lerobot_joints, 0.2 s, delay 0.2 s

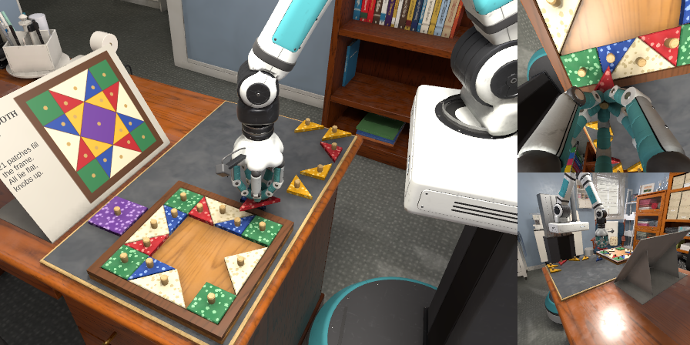R joints -18 24 128 -1 28 96, 442 125 105, 0 -1 -100, 23 -97 1, 8, tips 0 -12 146, 13 -4 147, 7 10 147, -6 9 147, -10 -4 146. Torso joints 686. Base. Camera 241 770 704, 23 -74 -63, -95 -30 1
{"j1.pos": -18.2, "j2.pos": 24.4, "j3.pos": 128.3, "j4.pos": -0.8, "j5.pos": 27.6, "j6.pos": 95.8, "grip.pos": 5, "thumb_x.pos": 0.0, "thumb_y.pos": -12.3, "thumb_z.pos": 146.1, "index_x.pos": 12.7, "index_y.pos": -4.4, "index_z.pos": 146.7, "middle_x.pos": 7.2, "middle_y.pos": 10.4, "middle_z.pos": 146.6, "ring_x.pos": -6.4, "ring_y.pos": 8.8, "ring_z.pos": 146.6, "little_x.pos": -10.5, "little_y.pos": -3.8, "little_z.pos": 146.4, "t1.pos": 686.2, "forward.pos": 0.0, "left.pos": 0.0, "turn_left.pos": 0.0}

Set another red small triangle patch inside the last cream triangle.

{"j1.pos": -28.2, "j2.pos": 29.9, "j3.pos": 121.9, "j4.pos": 0.3, "j5.pos": 28.3, "j6.pos": 104.8, "grip.pos": 0, "thumb_x.pos": 0.0, "thumb_y.pos": 0.6, "thumb_z.pos": 138.3, "index_x.pos": -6.0, "index_y.pos": 1.6, "index_z.pos": 135.2, "middle_x.pos": -3.7, "middle_y.pos": -4.8, "middle_z.pos": 135.6, "ring_x.pos": 4.6, "ring_y.pos": -8.2, "ring_z.pos": 133.6, "little_x.pos": 5.5, "little_y.pos": 2.1, "little_z.pos": 135.5, "t1.pos": 686.2, "forward.pos": 0.2, "left.pos": 0.2, "turn_left.pos": 0.0}
